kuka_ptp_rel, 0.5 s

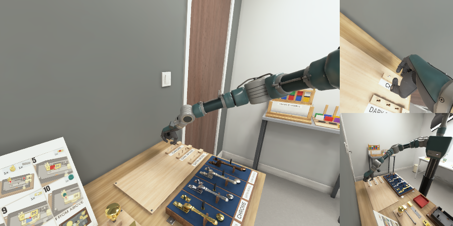R joints 60 48 -84 60 52 -36 41, 668 -367 58, -1 -5 -100, 99 -16 0, 8, tips 17 30 106, 18 63 108, 6 44 74, -10 40 66, -21 39 59. Torso joints 876. Base. Camera 302 313 484, 45 -84 -30, -88 -48 1

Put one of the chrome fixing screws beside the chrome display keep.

PTP_REL {A1 -1.26, A2 -2.87, A3 0.24, A4 -5.33, A5 1.78, A6 2.82, A7 -2.83}
GRIP(6.9)
SET_thumb({thumb_x 0.0, thumb_y 0.9, thumb_z -0.3})
SET_index({index_x 0.4, index_y -0.1, index_z 0.4})
SET_middle({middle_x 0.1, middle_y -0.4, middle_z 1.2})
SET_ring({ring_x 0.0, ring_y 0.0, ring_z 1.0})
SET_little({little_x -0.2, little_y -1.3, little_z -0.2})
